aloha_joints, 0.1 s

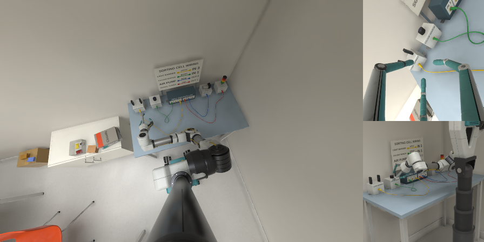R joints 34 -2 -86 97 -21 -97 -96, 521 186 169, 81 -1 -58, -58 2 -81, 62, tips 0 -38 200, 32 19 199, -33 19 199. Torso joints 480. Base. Camera 30 -17 1179, 35 -10 -93, -27 -96 0
[0.591, -0.032, -1.498, 1.692, -0.366, -1.700, -1.675, 0.36, 0.000, -0.038, 0.200, 0.032, 0.019, 0.199, -0.033, 0.019, 0.199, 0.480, 0.000, 0.000, 0.000]

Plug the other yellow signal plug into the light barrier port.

[0.588, -0.028, -1.505, 1.714, -0.375, -1.722, -1.684, 0.36, 0.000, -0.038, 0.200, 0.032, 0.019, 0.199, -0.033, 0.019, 0.199, 0.480, 0.000, 0.000, 0.000]
